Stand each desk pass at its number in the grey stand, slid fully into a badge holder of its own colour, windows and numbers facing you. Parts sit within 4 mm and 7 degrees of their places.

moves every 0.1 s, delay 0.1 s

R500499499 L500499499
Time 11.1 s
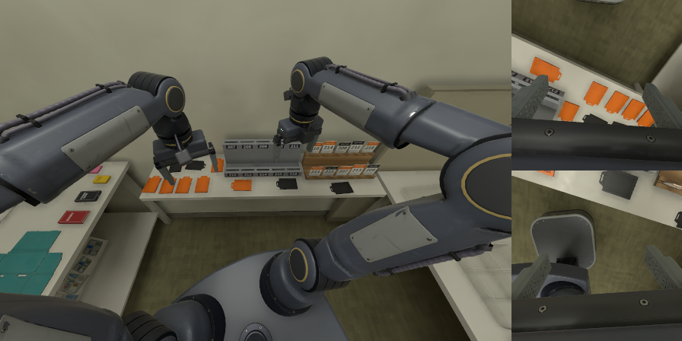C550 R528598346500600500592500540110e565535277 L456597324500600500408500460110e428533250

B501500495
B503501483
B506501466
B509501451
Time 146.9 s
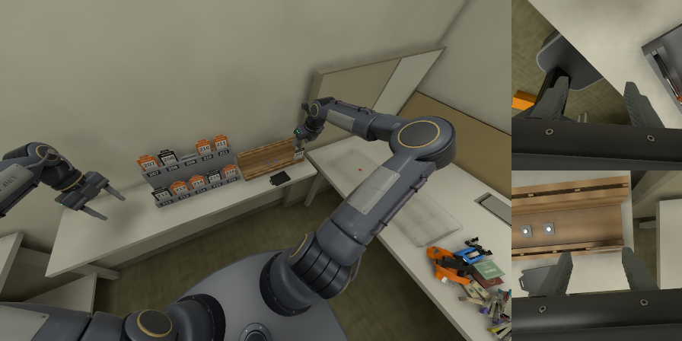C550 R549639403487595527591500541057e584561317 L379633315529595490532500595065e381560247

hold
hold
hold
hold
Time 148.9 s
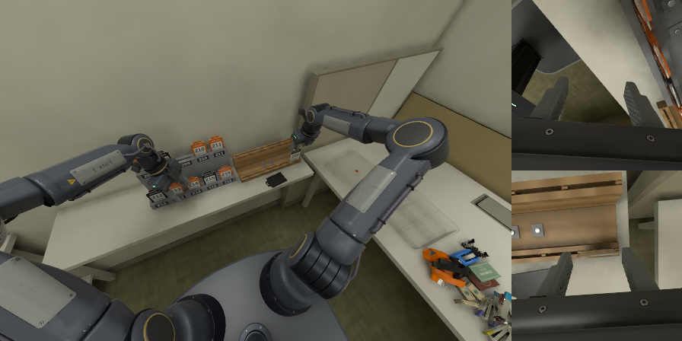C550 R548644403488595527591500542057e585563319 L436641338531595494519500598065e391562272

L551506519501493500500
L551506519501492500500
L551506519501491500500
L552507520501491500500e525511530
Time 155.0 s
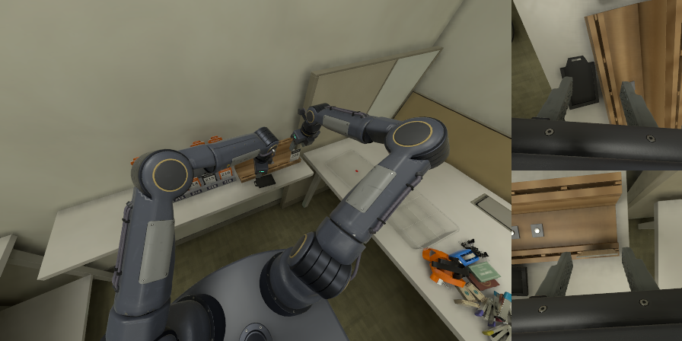C550 R547645403488595527591500542057e584563319 L500648370490596527489472595055e453567301

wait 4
L506504493498498497510
L513511487495496494500
L520518481492494491500
L523522478490493489500
L523526478490493488500
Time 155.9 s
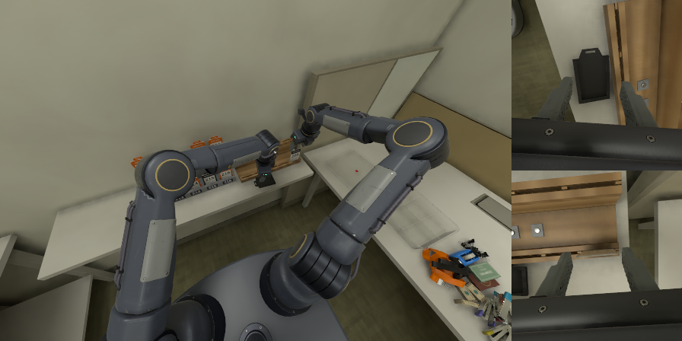C550 R547645403488595527591500542057e584563319 L506653365498598519481481596061e453570303

L520529481490493488500
L512528488492494490500
L505524494494496493500
L500517498497498497500
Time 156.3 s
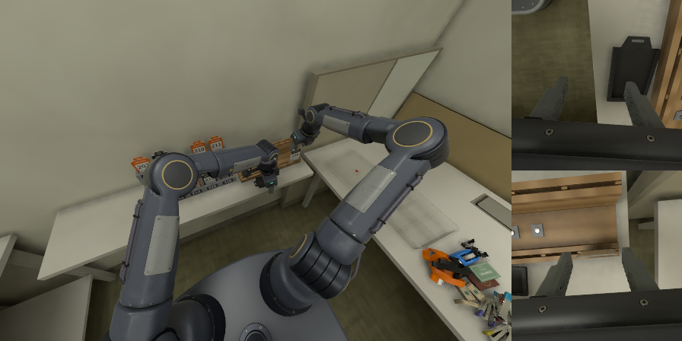C550 R547645403487595527591500542057e584563319 L513663359510599507471496596065e452576307

L500511499
L499506499
L499504498
L500502495
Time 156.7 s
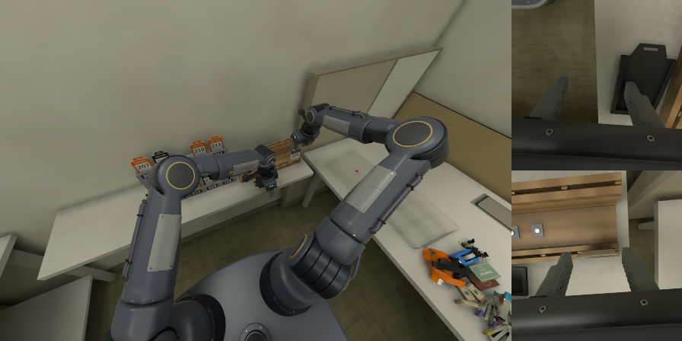C550 R547645403487595527591500542057e584563319 L513669359513599505469500595065e451579308

L502500491
L503499487
L503498486
L502494491
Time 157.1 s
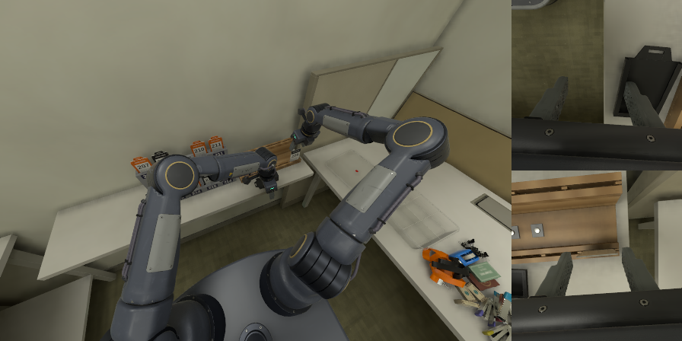C550 R547645403488595527591500542057e584563319 L514670356513599505469500595065e451578308

L500491499500500499500
L495489514501500495500
L490489527503500491500
L488491532504500488500
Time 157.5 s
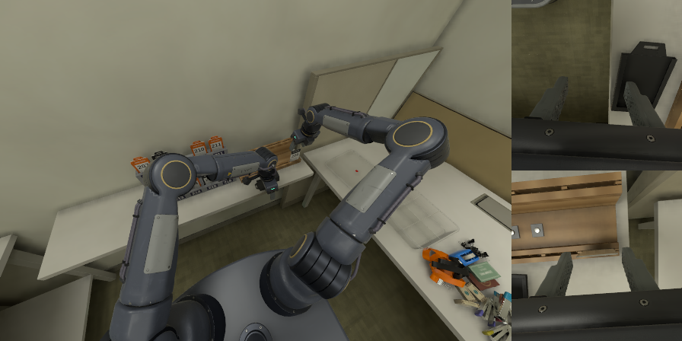C550 R547645404487595527591500542057e584563319 L514667356515599505469500595065e450577308

L491494526503500489500
L495496516502500493500
hold
hold
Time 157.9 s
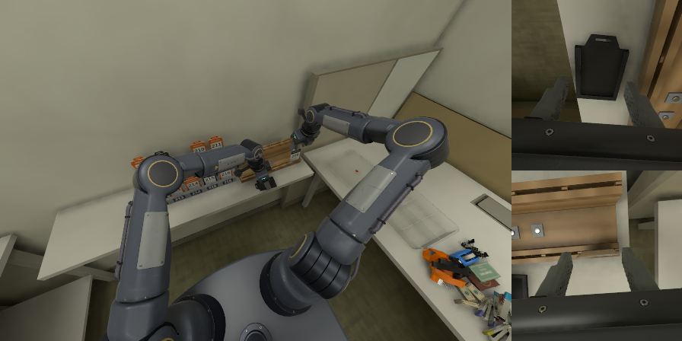C550 R548645403488595527591500542057e584563319 L510665367529595509469500595065e441581309

hold
hold
hold
L499506499
L499512499500499499500
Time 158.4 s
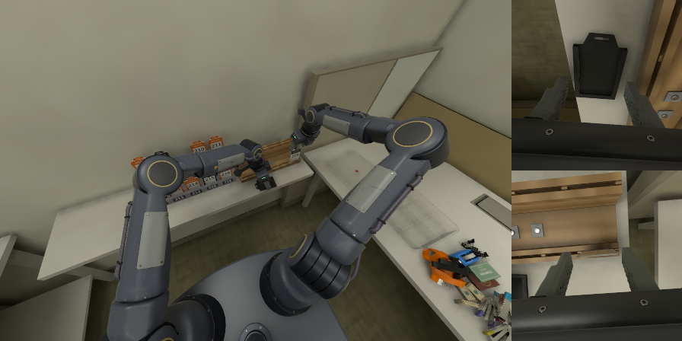C550 R548645403488595527591500542057e584563319 L510665367529595510469500595065e441581309

L499513499
L499508499
L499505498
L499504498
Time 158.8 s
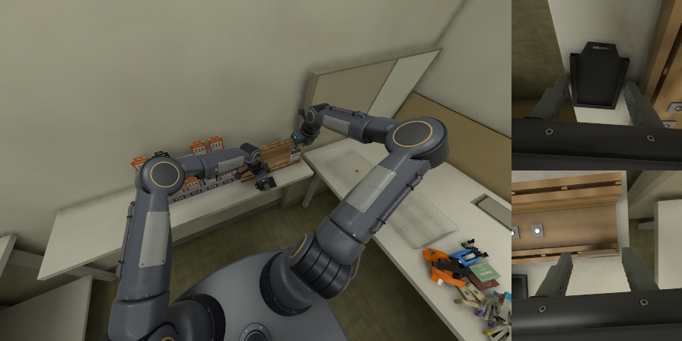C550 R547645403488595527591500542057e584563319 L510669367530595510468500595065e441584310

hold
hold
hold
L500499499500500500490
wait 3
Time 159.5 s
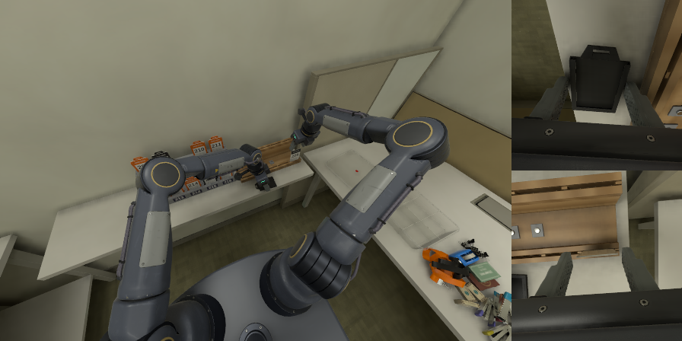C550 R548645403488595527591500542057e584563319 L510670367530595510468500595065e441584311

hold
hold
L499493499501501501494
L499482499502503504500
L496473498503505507500
